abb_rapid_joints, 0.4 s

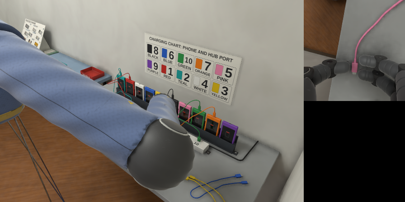R joints 48 71 -80 116 -73 -27 115, 482 -492 863, -4 -10 -99, 96 28 -7, 15, tips 0 -19 159, 15 18 160, -15 18 160. Torso joints 914. Base. Camera 39 -950 1661, 58 61 -54, 73 -69 1
MoveAbsJ [48.3,71.2,-80.2,115.8,-73.5,-27.1,114.6], vmax, fine, tool0;
g_MoveTo 14.6;
Set_thumb [0.0,-19.3,158.9];
Set_index [15.2,17.6,159.9];
Set_middle [-15.2,18.0,160.3];
Set_torso [913.7];
Set_base [0.0,0.0,0.0];

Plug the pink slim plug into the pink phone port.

MoveAbsJ [49.1,71.2,-82.1,115.1,-71.5,-26.8,113.4], vmax, fine, tool0;
Set_thumb [0.0,-19.5,159.0];
Set_index [15.2,17.6,159.6];
Set_middle [-15.2,17.8,160.7];
Set_torso [912.4];
